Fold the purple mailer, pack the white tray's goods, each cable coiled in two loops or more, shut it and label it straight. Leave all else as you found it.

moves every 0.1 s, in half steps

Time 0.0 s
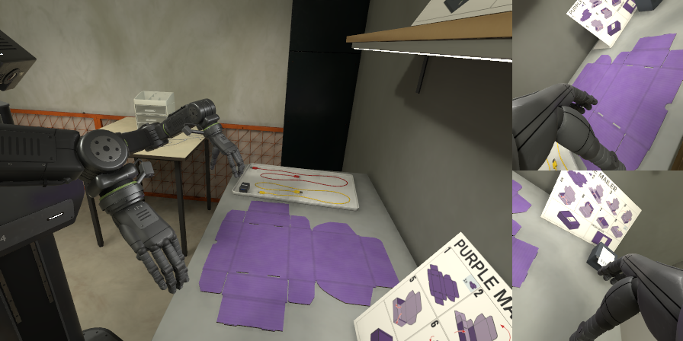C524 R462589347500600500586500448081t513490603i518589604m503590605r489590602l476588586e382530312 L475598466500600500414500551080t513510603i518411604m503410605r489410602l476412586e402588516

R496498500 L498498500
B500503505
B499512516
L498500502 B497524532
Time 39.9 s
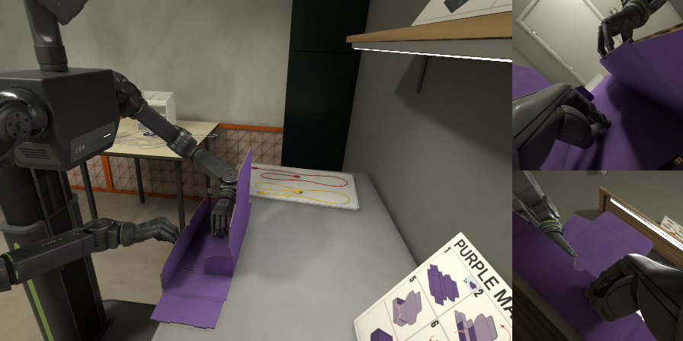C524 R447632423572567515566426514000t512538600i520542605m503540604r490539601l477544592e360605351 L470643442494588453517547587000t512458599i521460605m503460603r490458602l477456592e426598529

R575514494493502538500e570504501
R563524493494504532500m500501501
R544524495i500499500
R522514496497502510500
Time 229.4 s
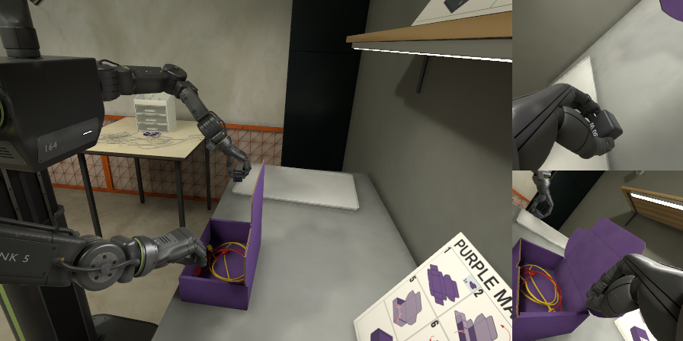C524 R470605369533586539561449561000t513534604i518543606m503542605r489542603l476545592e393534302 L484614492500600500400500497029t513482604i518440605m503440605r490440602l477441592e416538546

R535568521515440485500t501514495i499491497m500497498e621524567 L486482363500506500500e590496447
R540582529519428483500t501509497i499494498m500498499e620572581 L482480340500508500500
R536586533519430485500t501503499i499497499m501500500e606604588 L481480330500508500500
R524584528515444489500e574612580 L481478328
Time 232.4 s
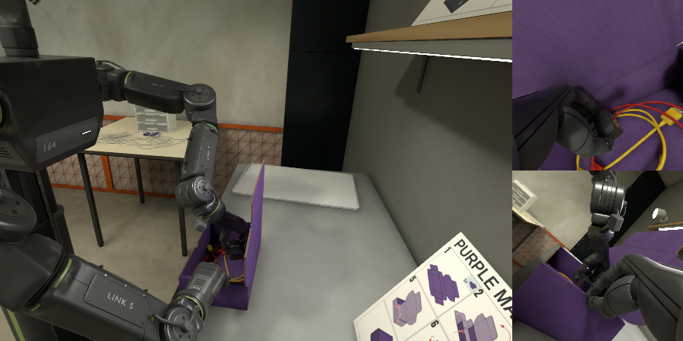C524 R478625375517576563520435573000t511536603i519542605m504545605r489538603l476540592e418555322 L488631409500600500402500479029t513482604i518440605m503440605r490440602l477441592e458546468

Rt502502499 L500536502
L500548502
L498546500
L492538499
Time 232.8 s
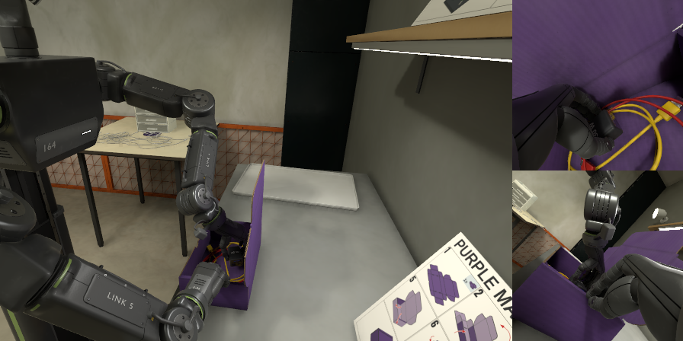C524 R478625375517576563520435573000t511536603i518542605m503545605r489538603l476540592e418555322 L487637408500600500402500479029t513482604i518440605m503440605r490440602l477441592e456551467

L488528497
L480516496t499483496i499511497m501504499r500502500l499501500
L476508496e499502488
L470502494
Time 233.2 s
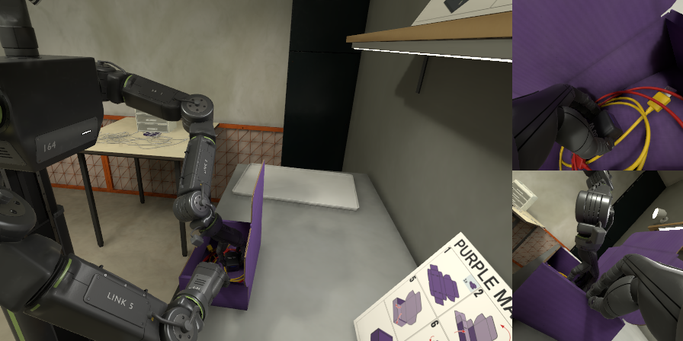C524 R478625375518576563520435573000t511536603i518542605m503545605r489538603l476540592e418555322 L485640408500600500402500479029t513482604i517440605m504440605r489439602l476441592e456553465

L470500494
L478500496
Li500510498r500503499l501502500
hold
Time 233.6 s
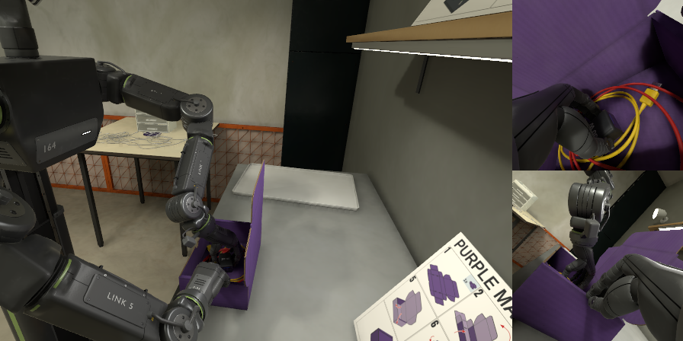C524 R478625375518576563520435573000t511536603i518542605m503545605r489538603l476540592e418555322 L481640407500600500402500479029t512482604i517441605m504440605r489439602l476441592e456553464

hold
hold
Lt500491499i500505499m500502500r500501500l500501500
Lt500499500i499500500m500501500r500500501l499500500
Lt500501500i500499500m500499500r500499500l500499500
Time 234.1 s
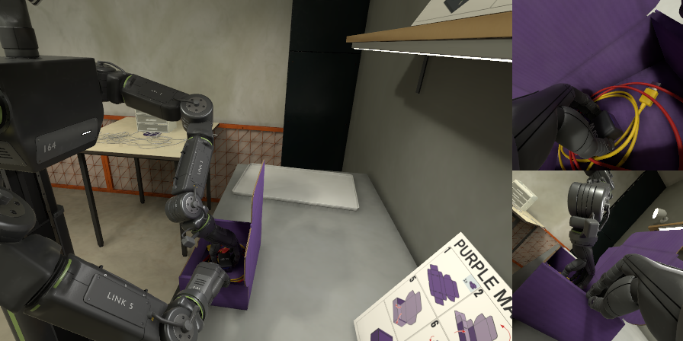C524 R478625375518576563520435573000t511536603i518542605m503545605r489538603l476540592e418555322 L481640407500600500402500479031t512483605i517440606m504439606r489439603l476441592e456553464

Rt502503500 Lt500501500i500498500m500498500r500498500l500498500
Lt500502500i500498500m500497500r500497499l500497500
Lt500502500i500497500m500497500r500497500l500497500
Lt500506500i500494500m500494500r500494500l501492500
Lt500505500
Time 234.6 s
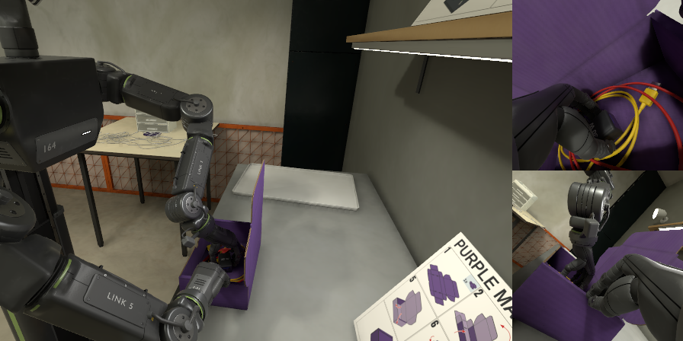C524 R478625375518576563520435573000t511536604i518542605m503545605r489538603l476540592e418555322 L481640407500600500402500479039t512486605i517435606m504435606r489435602l476436592e456553464

Ll500494500
Lt500501500i501499500l500497500
hold
hold
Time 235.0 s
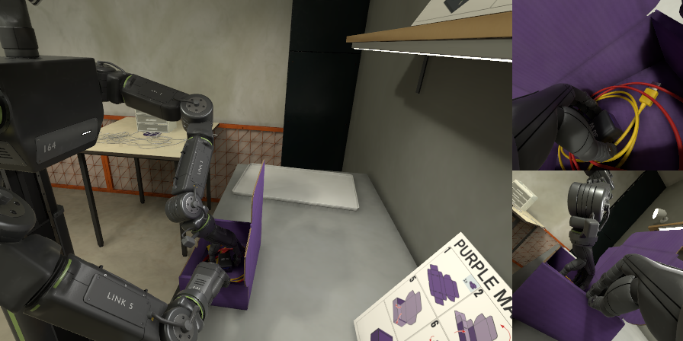C524 R478625375518576563520435573000t511536604i518542605m503545605r489538603l476540592e418555322 L481640407500600500402500479045t512490605i518432606m504432606r489432602l477430592e456553464

Lm499500500
Rt501502499
hold
hold
L500478502
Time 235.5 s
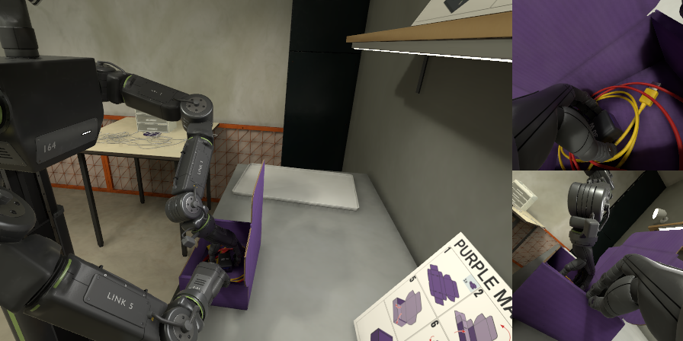C524 R478625375518576563520435573000t511536603i518542605m503545605r489538603l476540592e418555322 L481640407500600500402500479045t512490605i518432606m503432606r489432602l477430592e456553464

L500438502
L500402502e516432523
L500382502500502500500e516416523
R496500500e492504493 L497390510498516494500t500495500i500505500m500506500r500505500l500504500e514410531
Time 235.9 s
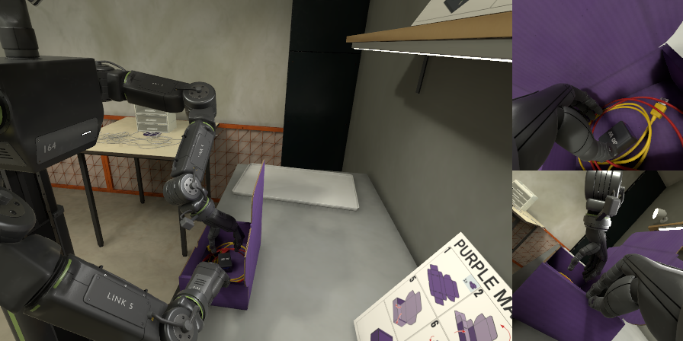C524 R477625375517576563520435573000t511536603i518542605m503545605r489538603l476540592e417555322 L481626407501600499402501480045t512489605i518432606m503432606r489432602l477430592e458545467

R492474493e482488477 L493414517497536486500e510420549
R487446487496506502500t502501500i500499500m500498500r500502500l500502501 L490442531494556479500t500495500i500505500m500506500r500505500l500504500
R479420486496514502500t501494501i501506501m500505500r500506500l499509501 L485462539490572473500t500495500i500506500m500506500r500506500l500504500
R469404488492532503500t501487501i501515502m500515502r499514500l499518501 L481472545488580471500t500495500i500506500m500506500r500506500l500504500
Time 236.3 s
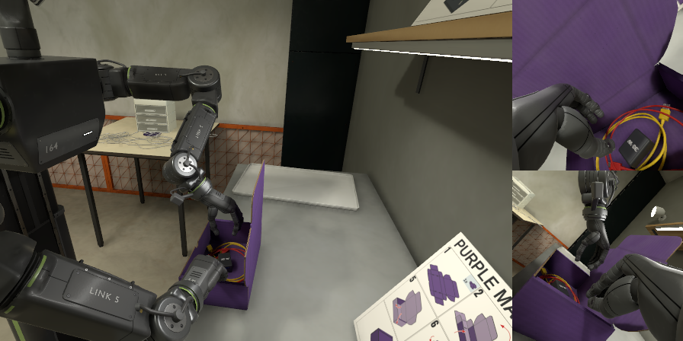C524 R476618373519578560524437574000t511533604i518543606m503546606r489542602l476545593e413550316 L481616411512599494401512509030t512483605i518440606m503440606r489439602l477436592e459534477

R458398495487552507500t501485500i501516500m500511499r500519500l500517500 L476478546488584469500t500495500i500506500m500506500r500506500l500504500e484512635
R456392503483568511500t501490500i499513500m500509499r500514500l501510499 L478482548488586469500t500495500i500506500m500506500r500506500l500504500e468538660
R455390511481576513500i499509499l501505499 L482484549488586467500t500494500i500506500m500506500r500506500l500504500e453548665
R464386527483576515500i499503499m500503500 L486488553486586467500t500495500i500506500m500506500r500506500l500504500e435554664
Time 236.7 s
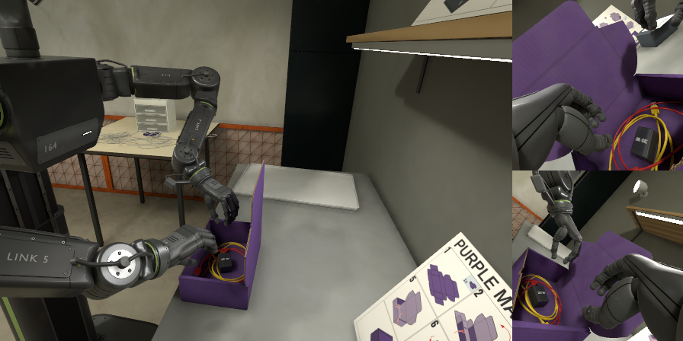C524 R471601373535583543553445564025t513521604i518559607m503558605r489558602l476559592e395540303 L478613417522595479420530551016t513477605i518447606m503448606r489447603l477441592e455537500

R481380545483572517500 L489492559482586467500t500495500i500506500m500506500r500506500l500505500
R496386548487564515500i500499499 L493500560482578473500t500494500i500507500m500506500r500506500l500505500
R509402545491552509500 L500510558483564481500t500494499i500507499m500506499r500506500l500505500
R515420539496542504500 L502518552485552487500t500494499i500506499m500506499r500506499l500505500
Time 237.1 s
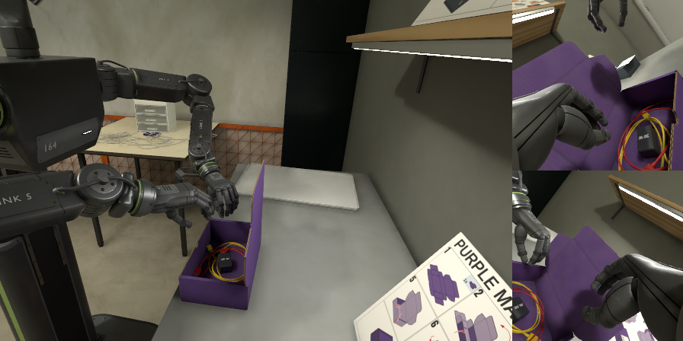C524 R470584380539589525576454546026t513520604i518558605m503559605r489559602l476560592e387545301 L477612425523589460451546574002t513470605i518455605m503455605r489454603l477447592e444545521

R517432537496536504500 L505522546487542491500t500495500r500505499l500506500
R519436538498532504500e566492525 L505526546488540493500t500496500l500506500
R525432544498534504500e585486539 L508532557488542493500t500496500l500506500
R532428553496538506500 L511536571484548493500t500496499i499502500m500501500l500505500
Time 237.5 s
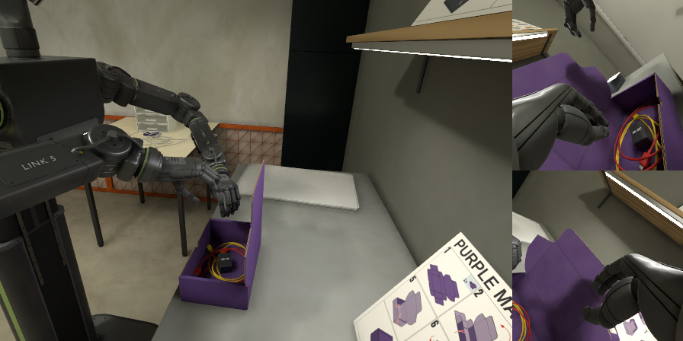C524 R474574386540590516584457532026t513520604i518558605m503559605r489559602l476560592e397545305 L478616431515585449472553580000t513466605i518457605m503458605r489458602l477454592e430563530

R546428560496540506500e619470571 L514536575481552493500t501487494i499508497m501504498
R575444566496540506500e629472594 L513542567477552492500t503476488i498515494m501507497
R603462570498540506500e628476610 L508546551478544494500t504476487i498515493m501507496
R627480574498538506500e623470626 L504548530484530497500t502486494i498510496m500504498
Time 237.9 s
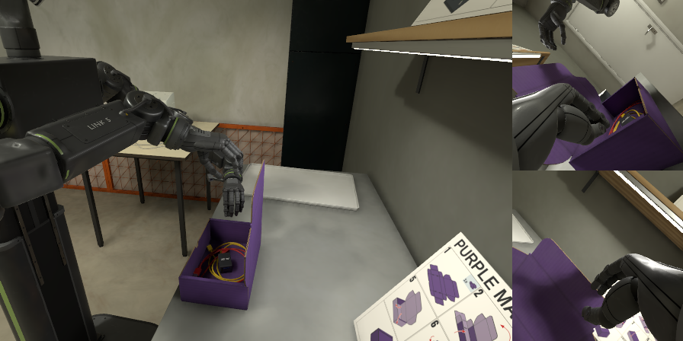C524 R487566396539592506591461513026t513520604i518558605m503559605r489559602l476560592e416541317 L480623441503578438495562578000t512461602i519459605m504460605r489458602l477456592e423577526

R627490568500536506500e605466626 L499542512t501497499i498503499m500501500
R593494549e571470596 L498528504t500501500i499501499m499500500
R548496526498514500500 L496514500
hold
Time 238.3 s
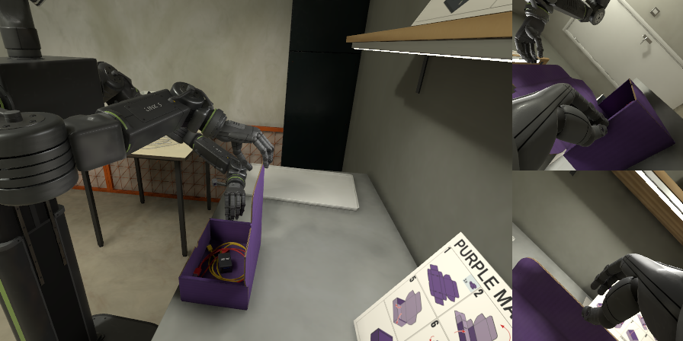C524 R501565404537593500593463501026t513520604i518558605m503559605r489559602l476560592e430537333 L480626442500576435499565576000t512463603i518455606m503459605r489458602l477456592e424580522

R506500498
hold
Lm501500500
R498504500 L494506496
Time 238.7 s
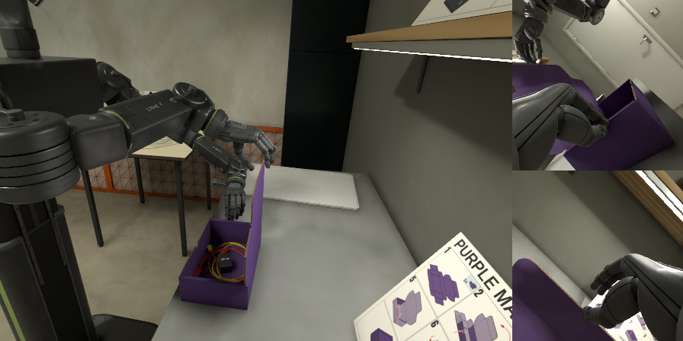C524 R502565404537593500593463501026t513520604i518558605m503559605r489559602l476560592e430536334 L480626442500576435499565576000t512463603i518455606m503459605r489458602l477456592e424580522

R498518498 L494498496
R496534498 L492490495
R496546496 L492486495
R494548498t500502500i500496500m500497500r501496500l500496500 L492484493i500503499m500503499r500504500l500504500
